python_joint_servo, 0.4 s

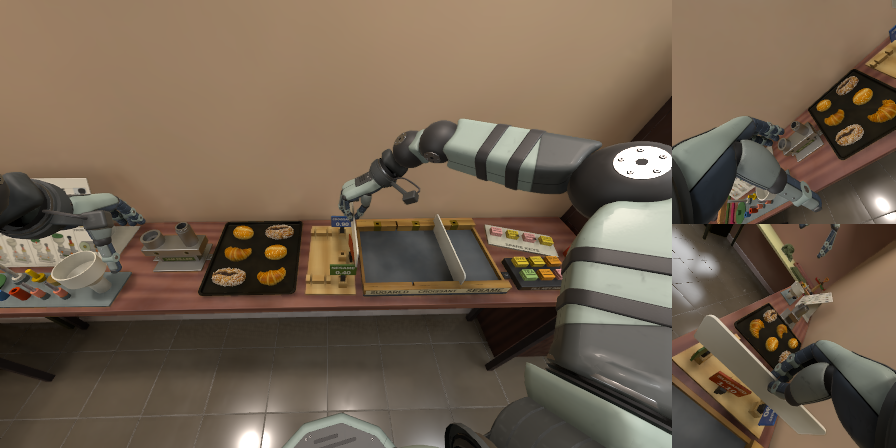R joints 130 38 46 87 26 -44 -95, 544 -157 168, 3 4 -100, 24 97 5, 0, tips 13 32 104, 20 44 106, 5 45 105, -8 36 47. L joints 158 50 56 116 74 -13 -28, 457 251 280, 0 1 -100, -100 0 0, 81, tips 13 10 103, 18 -89 104, 3 -89 105, -11 -90 102. Torso joints 596. Base. Camera 133 -18 581, 68 -16 -71, -23 -97 0
right.servo_j([2.263, 0.665, 0.800, 1.523, 0.459, -0.768, -1.650])
right.gripper.move(0.000)
right.move_thumb(0.013, 0.032, 0.104)
right.move_index(0.020, 0.044, 0.106)
right.move_middle(0.005, 0.045, 0.105)
right.move_ring(-0.008, 0.036, 0.047)
left.servo_j([2.763, 0.870, 0.986, 2.032, 1.289, -0.235, -0.482])
left.gripper.move(0.081)
left.move_thumb(0.013, 0.010, 0.103)
left.move_index(0.018, -0.089, 0.104)
left.move_middle(0.003, -0.089, 0.105)
left.move_ring(-0.011, -0.090, 0.102)
torso.move(0.596)
base.move(0.000, 0.000, 0.000)

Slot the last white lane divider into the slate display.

right.servo_j([2.305, 0.907, 0.679, 1.571, 0.505, -0.808, -1.896])
right.move_thumb(0.014, 0.040, 0.102)
right.move_index(0.019, 0.039, 0.104)
right.move_middle(0.005, 0.041, 0.103)
left.servo_j([2.760, 0.871, 0.985, 2.035, 1.287, -0.231, -0.480])
torso.move(0.597)
